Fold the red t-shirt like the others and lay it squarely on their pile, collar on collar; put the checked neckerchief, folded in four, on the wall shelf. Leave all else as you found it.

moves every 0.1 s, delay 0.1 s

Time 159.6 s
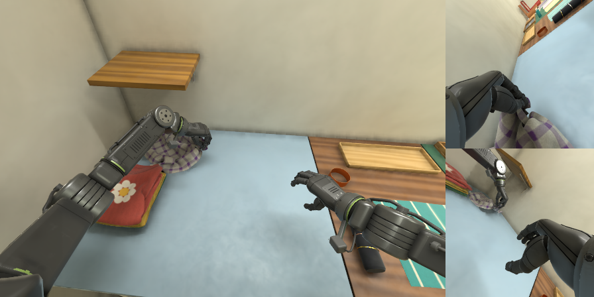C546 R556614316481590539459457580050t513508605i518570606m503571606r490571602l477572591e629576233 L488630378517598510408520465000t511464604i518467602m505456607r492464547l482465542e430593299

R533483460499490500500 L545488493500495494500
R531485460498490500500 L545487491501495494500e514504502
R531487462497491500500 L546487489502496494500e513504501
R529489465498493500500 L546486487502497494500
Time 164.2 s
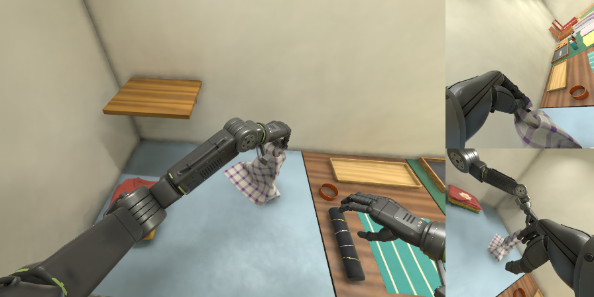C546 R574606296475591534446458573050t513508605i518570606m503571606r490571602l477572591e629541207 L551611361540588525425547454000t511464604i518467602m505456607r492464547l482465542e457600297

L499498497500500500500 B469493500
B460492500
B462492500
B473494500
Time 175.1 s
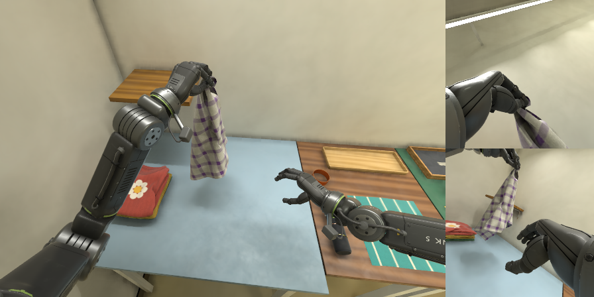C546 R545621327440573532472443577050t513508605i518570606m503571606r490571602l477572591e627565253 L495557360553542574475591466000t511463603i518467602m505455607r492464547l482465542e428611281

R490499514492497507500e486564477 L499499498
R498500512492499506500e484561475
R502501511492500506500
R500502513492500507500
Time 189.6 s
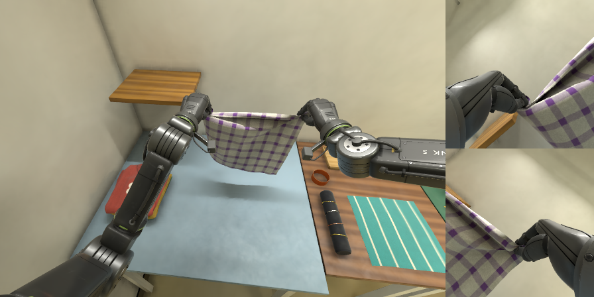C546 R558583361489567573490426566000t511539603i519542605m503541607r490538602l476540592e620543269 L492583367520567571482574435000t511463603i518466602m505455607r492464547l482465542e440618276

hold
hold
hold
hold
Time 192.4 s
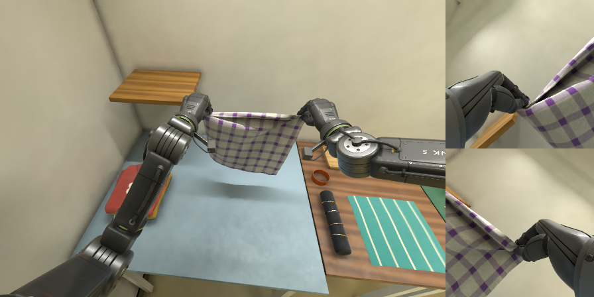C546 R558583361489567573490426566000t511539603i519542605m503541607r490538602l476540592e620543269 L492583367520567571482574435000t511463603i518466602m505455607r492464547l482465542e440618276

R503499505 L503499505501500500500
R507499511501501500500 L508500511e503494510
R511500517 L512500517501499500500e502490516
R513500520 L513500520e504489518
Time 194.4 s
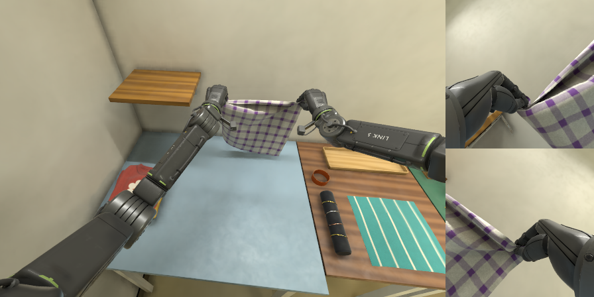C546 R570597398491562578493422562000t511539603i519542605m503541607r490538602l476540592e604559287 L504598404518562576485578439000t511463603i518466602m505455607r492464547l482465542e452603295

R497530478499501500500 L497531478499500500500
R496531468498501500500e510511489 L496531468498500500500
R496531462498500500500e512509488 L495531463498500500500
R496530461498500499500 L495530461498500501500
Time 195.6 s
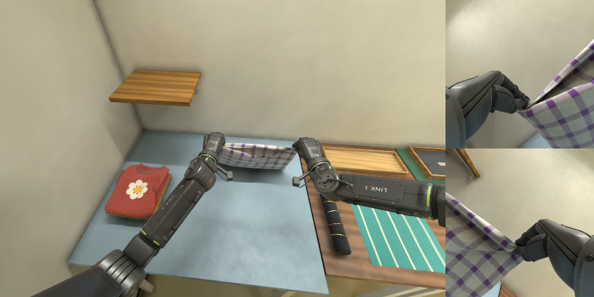C546 R567626370492567574493426567000t511539603i519542605m503541607r490538602l476540592e612570277 L502626376517567572484574435000t511462603i518466602m505455607r492464547l482465542e447623268

R496526461497500500500 L495526462497500501500
R496527462496499500500e505509490 L495527463496500501500
R496527463495499500500e504507492 L496527464495500501500
R496527465495500499500 L496528464495500501500t507465476e489505474
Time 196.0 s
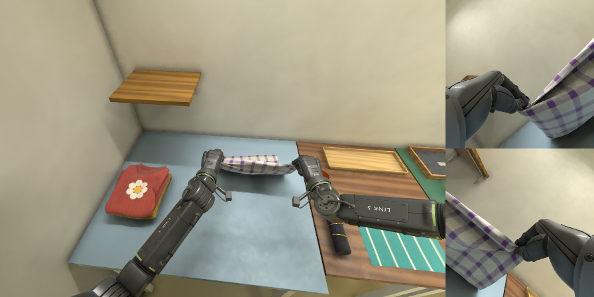C546 R566635358492570571492428569000t512539603i519542605m503541607r490538602l476540592e615573273 L501635364517570570484572432000t511462603i518466602m505455607r492464547l482465542e445627257

R496527465495500499500 L496527465495500501500e483502479
R496527465495500499500 L496527465495500501500e482501481
R496526466495500499500 L496526466495500501500e486501479
R496526466495500499500 L496526466495500501500
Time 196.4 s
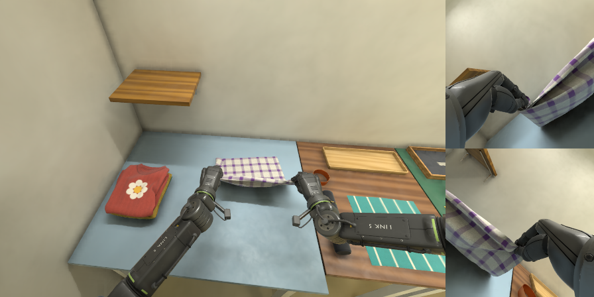C546 R565644347493573567492432573000t512539603i519542605m503541607r490538602l476540592e615576270 L500644353516574566483568428000t511462603i518466602m505455607r492464547l482465542e441628249

R496524466495500500500e503515486 L496525466495500501500
R496524466495500500500e504515484 L496524467496500501500
R497522467495500500500e503515485 L496523467495500501500
R497521467495500499500 L496521467495500501500
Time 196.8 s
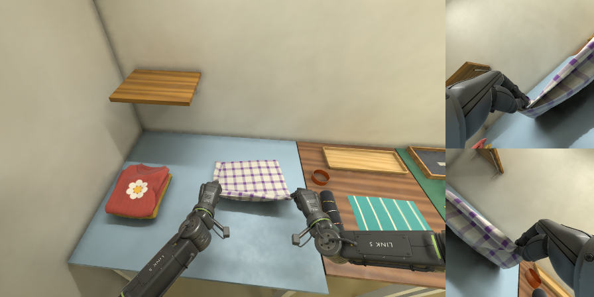C546 R564652337493577563492436577000t512539603i519542605m503541607r490538602l476540592e616580267 L499652342515577562482563425000t511462603i518466602m505455607r492464547l482465542e439628241

R496520468495500499500 L496520468495500502500
R496519468495500499500 L496519469496500502500
R497517469495500499500 L497518469496500501500
R497516470495500499500 L497517469496500501500
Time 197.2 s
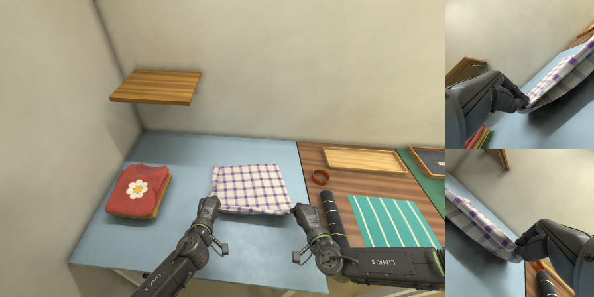C546 R563659327493580559491441580000t512539603i519542605m503541607r490538602l476540592e617583263 L498659332514581557481559422000t511462603i518466602m505455608r492464547l482465542e438628233

R497515470495500499500e501510487 L497515470495500501500
R496514471496500500500 L497514471496500501500
R497513472496500500500 L497513473496500501500e494496483
R497512474496500500500 L497512474496500501500
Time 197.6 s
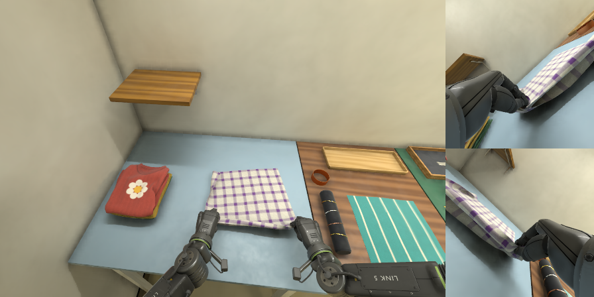C546 R562664317494583555491445583000t512539603i519542605m503541607r490538602l476540592e617586259 L497664323513583554481555419000t511462603i518466602m505455608r492464547l482465542e437627225

R497510475496500499500e501507488 L497511475
R497509476e502508485 L497509476497500501500
R497508477497500499500 L497508477
R498506479 L497506479498500500500
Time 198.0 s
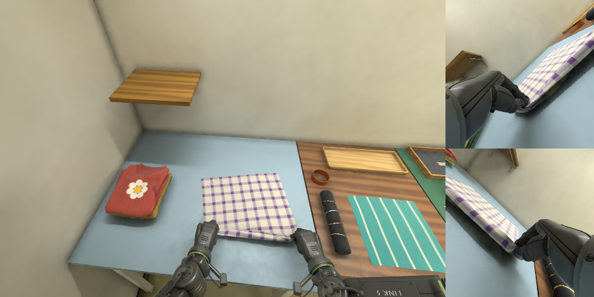C546 R562668309494585552490448585000t512539603i519542605m503541607r490538602l476540592e618589256 L496668315512585550480552417000t511462603i518466602m505455608r492464547l482465542e436626220

R498504485 L498504485
L498503492499500500500
hold
hold
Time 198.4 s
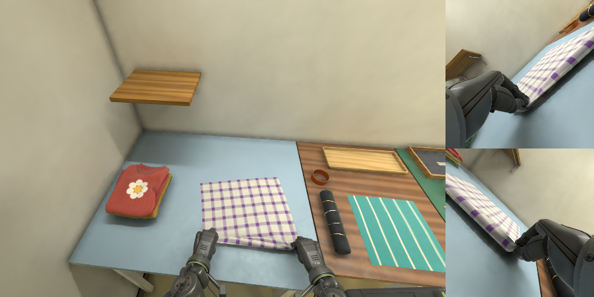C546 R561670304495586550490450586000t512539603i519542605m503541607r490538602l476540592e618590253 L496670310512586549480550416000t512462603i518466602m505455608r492464547l482465542e436625216

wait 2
L499499499
hold
R499500500
R499500501
hold
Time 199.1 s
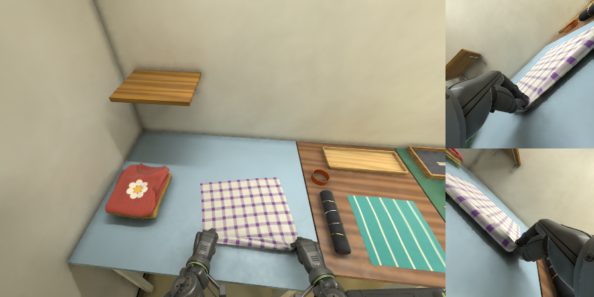C546 R561670304494586550490450586000t512539603i519542605m503541607r490538602l476540592e618590253 L496670310512587549480550416000t512462603i518466602m505455608r492464547l482465542e436625216

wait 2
R500499499
hold
R500499499498500500500t506530480i496478488m502488492r500502500l500501500 L499500500499500500500t506469480i495510494m497522485r499500501l500500501
R499499499496500499500t503512493i498495497m501501497r500507500l498508501 L499499500496500501500t503487493i500498500m499508493r499500503
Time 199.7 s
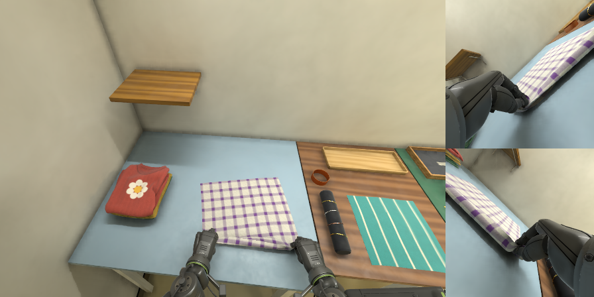C546 R561670304494586550490450586000t512539603i519542605m503541607r490538602l476540592e618590253 L496670310512587549480550416000t512462603i518466602m505455608r492464547l482465542e436625216

R499499499493499499500t501489501i500511500m501513499r499515501l499518501 L499499499493500502500t501510500i502482503m500491497r500502507l501502504
R499499498492499499500t501480502i500516501m501515500r500520500l501520500 L500499498492500502500t501519502i502479503m500486498r500501505l501502506
R500498497491498499500t502476502i499518499m501515499l502514499 L500499496491500502500t501524502i501480502m501486498
R500498496491498499500t501484501i499511499r501508499 L500499495491500502500t501517502i500487501m500491500r500500502
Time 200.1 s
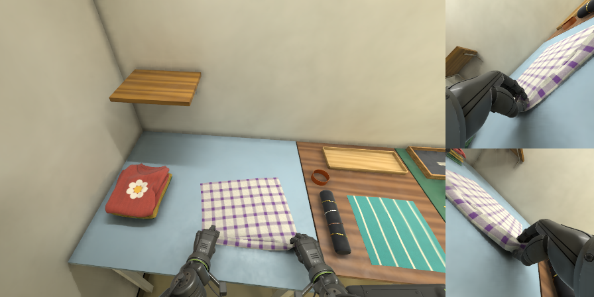C546 R561670304495590544489456589013t512528604i519554606m504554606r489554603l476558592e619589253 L496670309510590543479544413012t512472604i521449605m505445605r492466553l482467547e434625218

R500498494491498499500t500494500i499503499m500504499r500503500 L500499495491501502500t500506500m500497500
R500499494491499499500t500500501l500501500 L500499494491501502500t500499500m500501500r500500502l500500501
R500499494491499499500 L500499494491500502500t500498500
R500500493490498498500t500501500 L501499493490500502500m500501500r500500501
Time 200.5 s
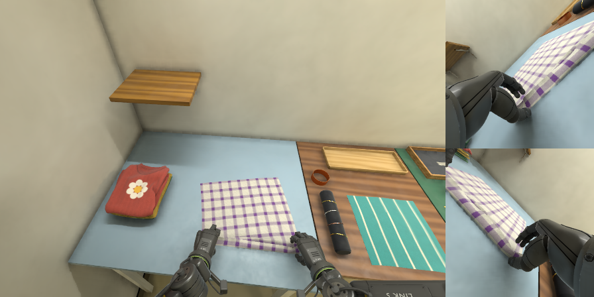C546 R561670302495594534487465593029t513518604i517560605m504560605r489560602l477561592e620586253 L496670308508594534478535409029t513482604i520441606m505440605r492466555l482467549e432625221

R500500492489498498500 L501500491489500503500
R499500491488498498500 L501501489489500503500
R500500489488498498500 L501501487488500503500
R500500488488498498500 L501501485488500503500
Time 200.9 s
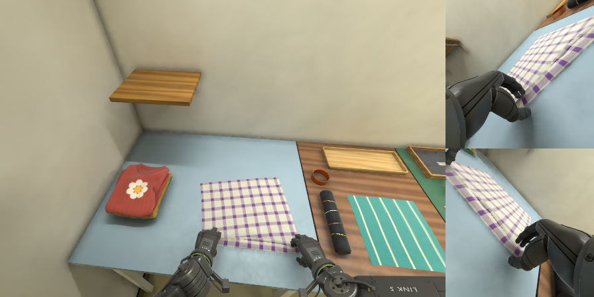C546 R562670299497597523485477596028t513519604i517560605m504560605r489560602l477562592e621583253 L496670305505597523477523405028t513481604i520440606m505440605r492466555l482467550e431626223

R500500487489498498500 L501500484489500502500
R500500488491498498500 L501500483491501502500
R500499487493498499500e502493502 L501500482493501502500
R500499486494498499500 L502500481494500501500
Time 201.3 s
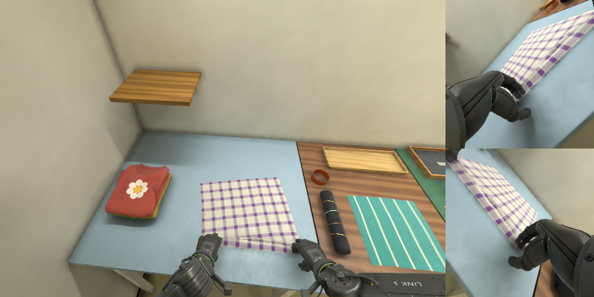C546 R562671295498599511482489598028t513519604i517560605m504560605r489560602l477562592e622581254 L497671300503599511477511403028t513481604i520440606m505440605r492466555l482467550e432626223

R501499486495498499500 L501500480496500501500
R500499486496498499500 L501499481496500501500
R500499489497498499500 L501499484
R500498492498498500500 L500499489498501501500
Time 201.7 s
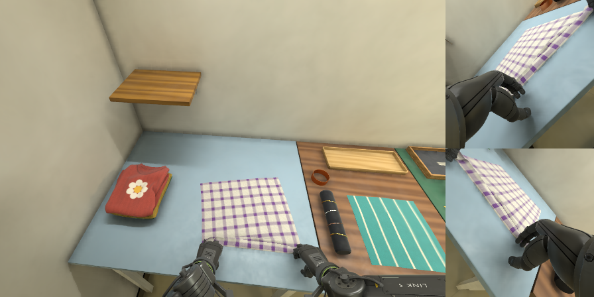C546 R562670291499600506480494598028t513519604i517560605m504560605r489560602l477562592e623579254 L497671294502600506476506403028t513481604i520440606m505440605r492466555l482467550e432625221

R500495495500498500500 L499496493500502500500
R500489497502498501500 L497490497502503499500
R500482499504498501500 L495482500503504499500e486496502
R500475501505498501500 L492475502505504498500e483496504
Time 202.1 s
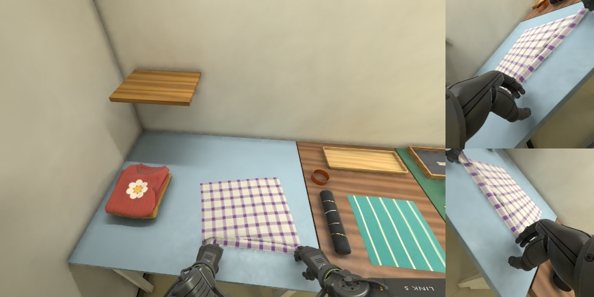C546 R562669290498600506478494597028t513519604i517560605m504560605r489560602l477562592e624578252 L497669292502600506474506404028t513481604i520440606m505440605r492466555l482467550e431625219

R500468503506498501500 L490468505505504498500e481495506
R501463505506498501500 L488463508505504498500
R501467505 L490466508505504499500
R500478503 L493478506
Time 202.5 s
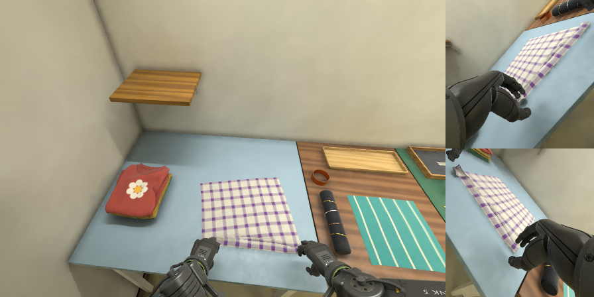C546 R563659291497599512476488596028t513519604i517560605m504560605r489560602l477562592e627573248 L494659294504599511470512405028t513481604i520440606m505440605r492466555l482467550e426623221

hold
hold
R500499500
L500499499
hold
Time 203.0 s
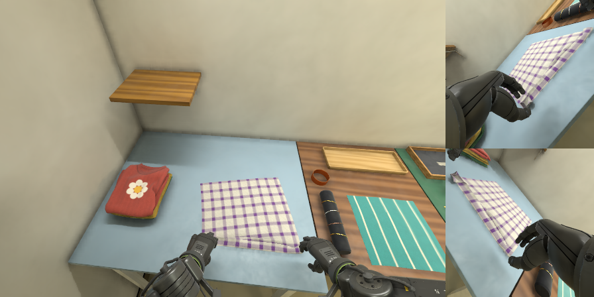C546 R563655292497599513475487596028t513519604i517560605m504560605r489560602l477562592e629570245 L493655295504599513468514406028t513481604i520440606m505440605r492466555l482467550e423623222

Lt500503501i500496501m500498501r500501501
Lt500512502i499486502m500491502r500502510l501502505
Lt500522501i498477500m499480502r499493532l501500522
Lt500525498i498477498m498478501r497465545l497480539
Lt500519497i498483497m498479499r498445536l493451533
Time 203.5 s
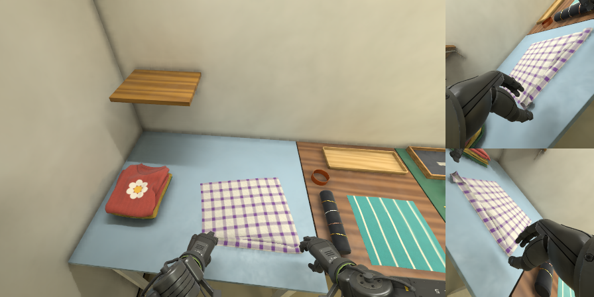C546 R563655292497599513475487596028t513519604i517560605m504560605r489560602l477562592e629570245 L493655295504599513468514406050t513492606i520427608m505432607r492468567l483469557e423623222

Lm499487498r499451516l493450516
Lr500476502l497465499
Lr500490498l500484494
R499499501 L498500501t500493501i500503500m500502499r500500499l501510502
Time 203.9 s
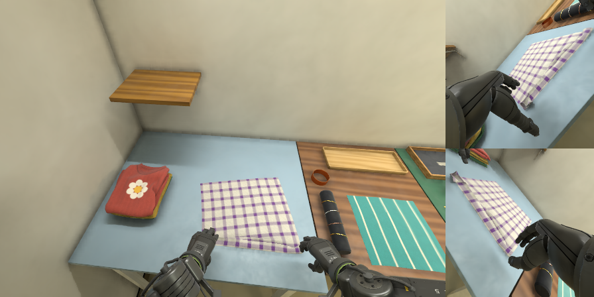C546 R563655292497599513476487596028t513519604i517560605m504560605r489560602l477562592e629570245 L493655295504599513468514406080t513510603i518412605m504411606r489414603l476420589e423623222

R498499509 L497500507500499500500t500487501i500508500m500508499r500506499l501510504
R498499520500501500500 L496500515499497500500t500484501i500511500m500511500r500511500l500506503
R497500530 L495500523499496500500t500487500m500513500r500511500l500504501
R497500536500502500500e493500525 L494500529499495500500t500488500i500509499m500513500r500512500l500509500
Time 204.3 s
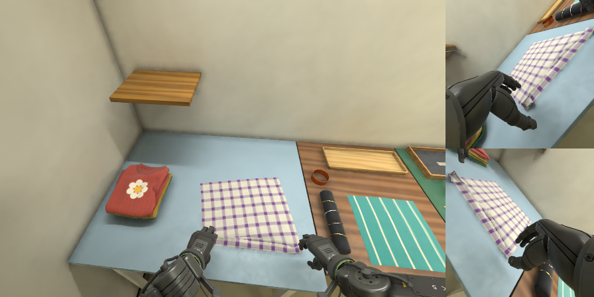C546 R563655294497599513476486596028t513519604i517560605m504560605r489560602l477562592e628571247 L493655297504599513469514406067t513499604i517421606m504417605r489419602l477425591e424623224

R497500542 L494500533499495500500t500486500i500512500m500512500r500511500l500513500
R497499545499502500500 L493500536499494500500t500493500i500513500m500512500r500512500l500505500
R497499548499502499500 L493500538499493500500t500496500i500511500m500511500r500510500l500505500
R496499549499502499500 L493500540499493500500t500497500i500505500m500505500r500505500
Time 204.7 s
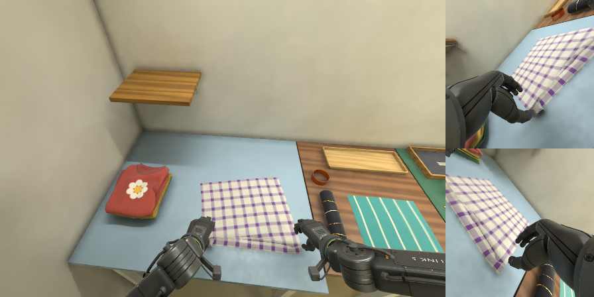C546 R562655307497599513477487597028t513519604i517560605m504560605r489560602l477562592e626571255 L491655307503599512475512404039t513485605i517434605m504433605r489433602l477436591e427625230

R496500551499503499500e483498535 L493501541499492500500i500503500m500504500r500504500
R496501552e481499535 L493501543500492500500t500501500i501500500m499500500
R496501552499503500500e479497536 L493502543500492500500t501492498i500505499m500503499
R496502552e478498534 L493502543499492500500t500498500i500501500m500501500
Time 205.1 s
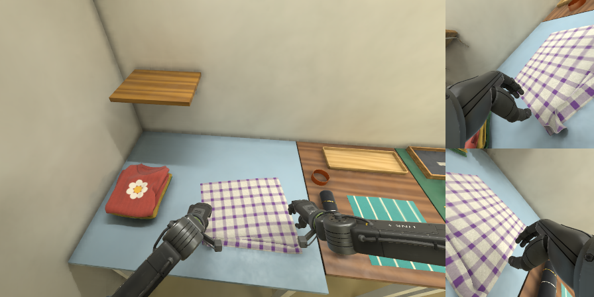C546 R561656323498599511480489597028t513519604i517560605m504560605r489560602l477562592e620571265 L489656320502599511483511402030t513483605i518440605m503439605r489440602l477438592e431627239

R496502551500503500500e476497534 L493503543499492500500t500492499i500504500m500502500
R496502550500503500500e475498532 L494503543499491500500t499502501i500498501m500500501
R496502548500503499500e474500530 L494503542499491500500
R495503546499503499500 L495504541499492500500i500498500e515495533
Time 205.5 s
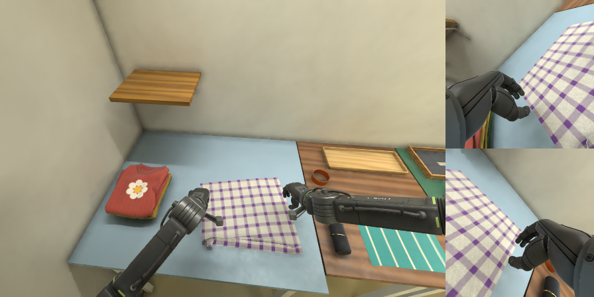C546 R560657339498599510483490598028t513519604i517560605m504560605r489560602l477562592e613570276 L487657334501600509492510401023t513477604i518443605m503441605r489440602l477438592e436627249

R495504544499503499500 L495505539499492500500t500502500e509492536
R496505542498503499500 L496506538498493500500e505489538
R496509538497503499500 L496510536498493500500e506489536
R497513535497503499500 L496513533497494500500e505488535
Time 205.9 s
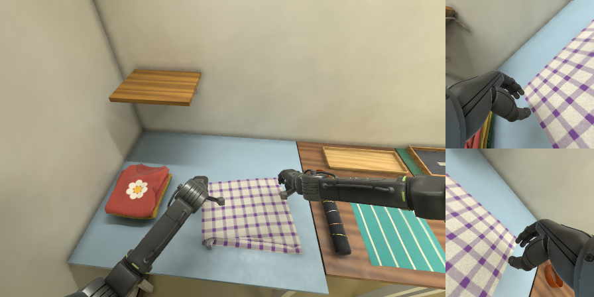C546 R559659354499600508486492599028t513519604i517560605m504560605r489560602l477562592e604570285 L486659347500600508500508400028t512481604i518441605m503440606r489440602l477438592e440625259

R497516532497502499500 L497516530497495500500e504487533
R497517528498502499500 L497517527497495500500e502485532
R497516524498502500500e467516514 L497516524497496500500e502485530
R497514520498502500500e471518509 L497514520498496500500e505487525
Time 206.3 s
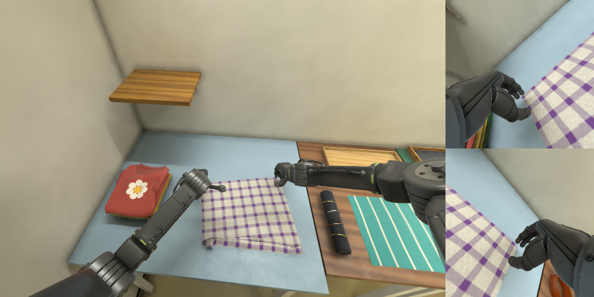C546 R559664364500600504488496599028t513519604i517560605m504560605r489560602l477562592e593571292 L485664357500600504507504400028t512481604i518441605m503440606r489440602l477438592e442621270

R498510513 L498509513
hold
hold
hold
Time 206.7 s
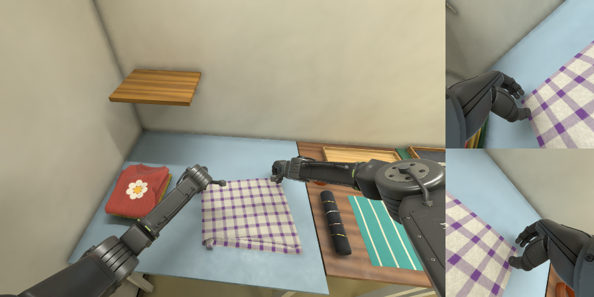C546 R558668370499600501490499599028t513519604i517560605m504560605r489560602l477562592e586575294 L484668362500600502510502401028t512481604i518441605m503440606r489440602l477438592e443618276

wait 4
L500500500
hold
hold
hold
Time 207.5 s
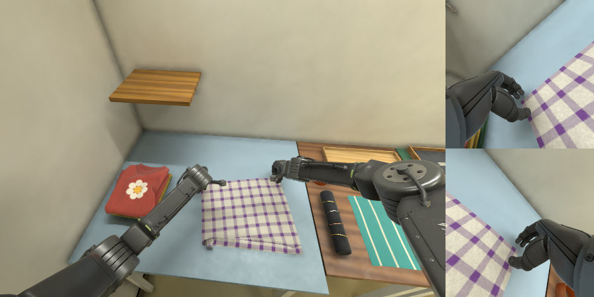C546 R558668370500600502490498599028t513519604i517560605m504560605r489560602l477562592e586576294 L485668362500600502510502401028t512481604i518441605m503440606r489440602l477438592e443618276

R500502497 L500502499
R500505496 L500505498
R500509495 L500509498
R500511495 L499511498
R500511495 L499512498
